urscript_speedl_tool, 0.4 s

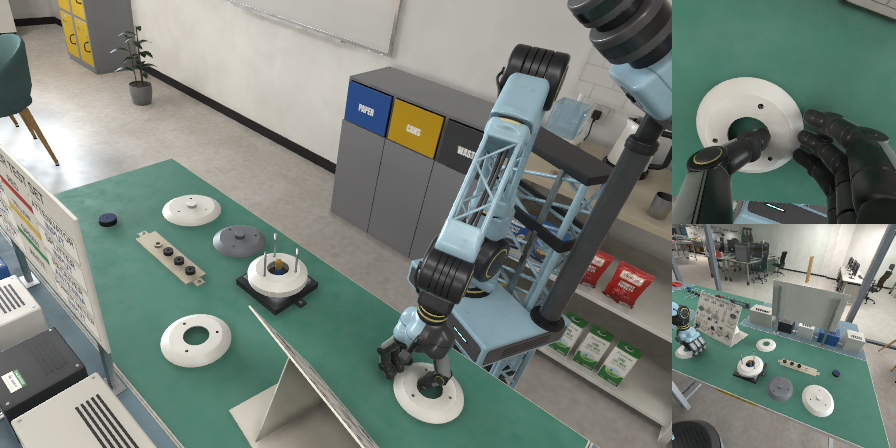R 258 803 624, -1 100 0, -77 0 63, 35, tips 0 -30 175, 30 34 178, 0 28 178, -30 24 178. Base. Camera 826, 7 57 82, 99 -12 0

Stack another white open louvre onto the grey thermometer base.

speedl(in_tool([0.000, 0.004, -0.087, 0.00, 0.00, 0.00]), a=5)
rq_move(222)
set_thumb([0.000, 0.000, 0.000])
set_index([0.000, -0.003, -0.001])
set_middle([0.000, 0.000, 0.000])
set_ring([0.000, 0.000, 0.000])
set_base([0.000, 0.000, 0.000])
